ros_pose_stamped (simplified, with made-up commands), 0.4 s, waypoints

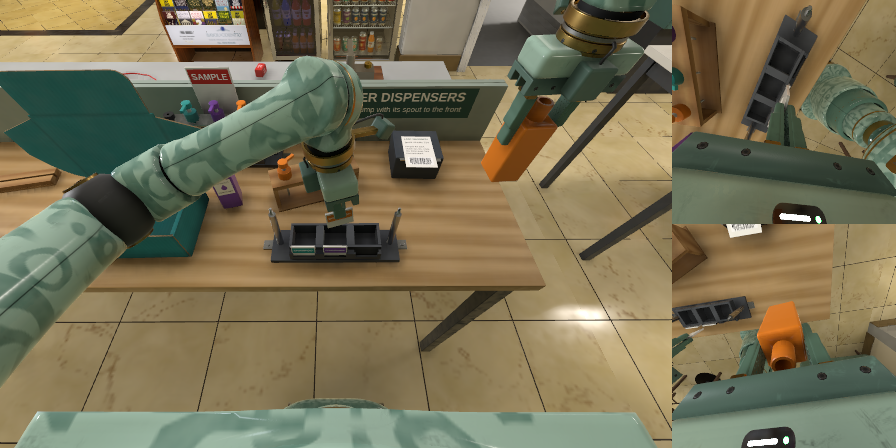R 483 -273 1093, 1 0 -100, 8 -100 0, 47. L 442 -4 967, 2 -10 -99, -97 -25 0, 3. Base. Head 0 55. Camera 143 0 1350, 57 0 -82, 0 -100 0
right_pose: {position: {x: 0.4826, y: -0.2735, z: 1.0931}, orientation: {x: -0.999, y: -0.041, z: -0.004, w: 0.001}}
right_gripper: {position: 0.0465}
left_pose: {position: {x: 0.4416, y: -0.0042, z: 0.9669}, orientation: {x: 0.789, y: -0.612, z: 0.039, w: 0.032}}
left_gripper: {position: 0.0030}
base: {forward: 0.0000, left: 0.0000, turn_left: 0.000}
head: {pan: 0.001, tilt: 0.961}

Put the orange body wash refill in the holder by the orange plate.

right_pose: {position: {x: 0.4825, y: -0.2732, z: 1.0938}, orientation: {x: -0.999, y: -0.041, z: -0.004, w: 0.001}}
right_gripper: {position: 0.0368}
left_pose: {position: {x: 0.4338, y: -0.0558, z: 0.9145}, orientation: {x: 0.714, y: -0.697, z: 0.046, w: 0.042}}
left_gripper: {position: 0.0000}
